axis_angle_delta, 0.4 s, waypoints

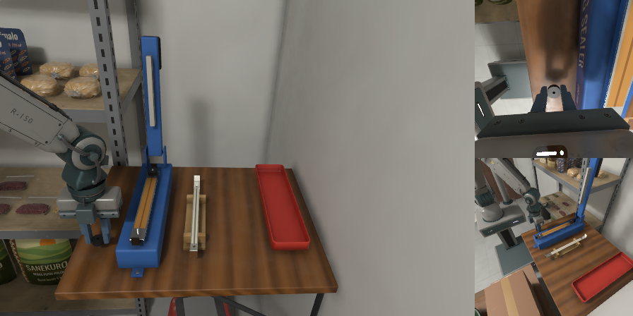R 420 228 38, -1 -1 -100, 100 3 -1, 26. Base. Camera 636 -307 575, 12 84 -53, 99 -10 7

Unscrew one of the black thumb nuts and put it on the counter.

position: 0.0 0.0 -2.0; rotation: 0.09 -0.08 -0.99 3.0; gripper: 1.8
base: 0.0 0.0 0.0
